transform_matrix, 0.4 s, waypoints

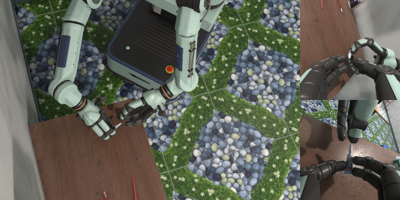R 787 98 50, -2 71 -71, 63 56 54, 11, tips 0 -19 159, 15 14 160, -15 15 161. L 724 130 83, 73 -49 -47, 23 -48 85, 13, tips 0 19 176, 15 -17 178, -15 -16 178. Camera 1221 328 1697, -35 -9 -93, -46 88 9
right matrix: -0.776 0.631 -0.017 0.787 0.437 0.556 0.707 0.098 0.455 0.541 -0.707 0.050; gripper: 0.011; thumb: 0.000 -0.019 0.159; index: 0.015 0.014 0.160; middle: -0.015 0.015 0.161
left matrix: 0.641 0.229 0.732 0.724 0.729 -0.479 -0.489 0.130 0.239 0.847 -0.474 0.083; gripper: 0.013; thumb: 0.000 0.019 0.176; index: 0.015 -0.017 0.178; middle: -0.015 -0.016 0.178

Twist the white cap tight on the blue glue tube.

right matrix: -0.754 0.657 -0.014 0.787 0.464 0.547 0.697 0.096 0.466 0.519 -0.716 0.050; gripper: 0.000; thumb: 0.000 -0.012 0.155; index: 0.015 0.009 0.157; middle: -0.015 0.010 0.159
left matrix: 0.641 0.229 0.732 0.715 0.729 -0.479 -0.489 0.138 0.239 0.847 -0.474 0.089; gripper: 0.012; index: 0.015 -0.018 0.178
